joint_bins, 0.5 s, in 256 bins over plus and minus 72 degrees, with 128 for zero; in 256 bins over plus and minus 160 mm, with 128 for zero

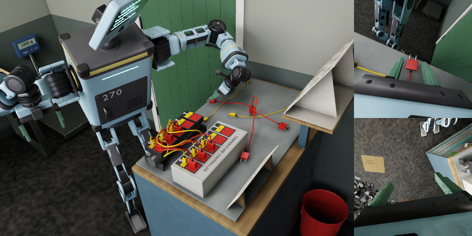R joints 137 77 -79 124 -63 115 -126, 321 -367 310, 0 0 -100, 0 100 0, 110. L joints 115 93 -115 111 115 -99 47, 216 442 53, -59 -36 -72, -52 86 0, 48. Torso joints 449. Base. Camera 1303 -342 936, -71 36 -60, 52 85 -11

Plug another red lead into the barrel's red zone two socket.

128 128 128 128 128 128 128 255 123 124 125 124 127 135 125 111 128 128 128 128
